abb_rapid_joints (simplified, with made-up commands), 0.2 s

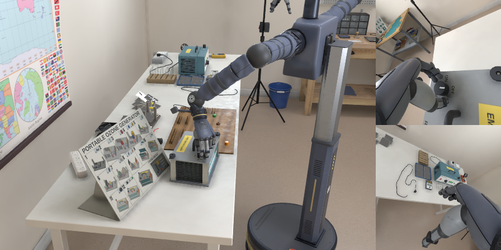R joints 41 122 -11 118 117 -71 19, 362 -412 545, 0 0 -100, 100 0 0, 96, tips 15 -12 123, 21 106 124, 4 106 125, -13 107 122, -28 104 102. L joints 35 98 -77 84 -107 75 -41, 206 723 134, 0 0 -100, 80 -61 0, 41, tips 15 -19 125, 24 -75 126, 6 -75 126, -10 -40 66, -21 -39 59. Torso joints 919. Base. Camera -538 1904 909, 51 -75 -42, -83 -56 0
T_ROB_R: MoveAbsJ [40.5,122.1,-10.5,117.8,116.9,-70.7,19.1], v10, fine, tool0;
T_ROB_R: g_MoveTo 96.0;
T_ROB_R: Set_thumb [14.9,-12.1,123.1];
T_ROB_R: Set_index [21.1,105.7,124.2];
T_ROB_R: Set_middle [3.9,106.3,125.3];
T_ROB_R: Set_ring [-12.5,106.7,121.6];
T_ROB_R: Set_little [-28.2,104.4,102.2];
T_ROB_L: MoveAbsJ [34.7,98.3,-76.8,84.2,-107.0,75.1,-40.6], v10, fine, tool0;
T_ROB_L: g_MoveTo 41.1;
T_ROB_L: Set_thumb [14.9,-18.9,124.9];
T_ROB_L: Set_index [23.8,-75.2,125.9];
T_ROB_L: Set_middle [6.4,-74.7,125.6];
T_ROB_L: Set_ring [-9.8,-39.9,66.2];
T_ROB_L: Set_little [-21.1,-39.4,59.4];
Set_torso [919.1];
Set_base [0.0,0.0,0.0];

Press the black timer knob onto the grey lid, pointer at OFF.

T_ROB_R: MoveAbsJ [40.5,122.2,-10.5,117.8,116.9,-70.7,19.2], v10, fine, tool0;
T_ROB_R: Set_thumb [14.9,-12.0,123.1];
T_ROB_L: MoveAbsJ [34.7,98.3,-76.8,84.2,-106.9,75.0,-40.6], v10, fine, tool0;
T_ROB_L: g_MoveTo 30.8;
T_ROB_L: Set_thumb [14.9,-24.9,124.9];
T_ROB_L: Set_index [23.8,-68.8,125.9];
T_ROB_L: Set_middle [6.4,-69.2,125.6];
T_ROB_L: Set_ring [-9.9,-39.8,66.1];
T_ROB_L: Set_little [-20.8,-39.4,59.5];
